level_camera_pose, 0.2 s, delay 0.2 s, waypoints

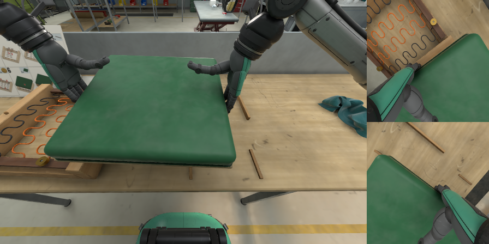R 54 219 293, -83 56 6, 56 83 1, 96, tips 15 -36 106, 21 130 107, 4 130 108, -12 131 105, -31 125 83. L -221 211 302, 83 56 -1, 55 -83 -4, 96, tips 15 36 106, 21 -130 106, 4 -130 109, -12 -131 104, -30 -124 84. Base. Head 0 38. Camera 412, 0 78 63, 100 0 0
R514555323417556506556583501096t500500500i500500500m500500500r500500500l500500500 L445553326583556499555417496096t500500500i500500500m500500500r500500500l500500500 B500500500 E500500

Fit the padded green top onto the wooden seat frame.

R511553323415553504553585501096t499501500i500475513m500499500r500494504 L448552325585553499553415495096t500500501i500525513r500508505l500499499 B500511500
